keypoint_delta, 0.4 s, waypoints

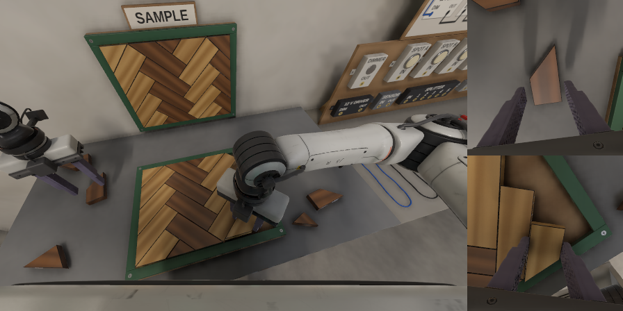R 33 442 140, 0 100 0, 86 0 -50, 48. L -433 444 239, 0 100 0, 89 0 46, 59. Base. Head 0 52. Camera 498, 0 78 62, 100 0 0

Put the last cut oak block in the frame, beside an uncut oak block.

R508514491472492515489506505 L500500500 B500500500 E500500
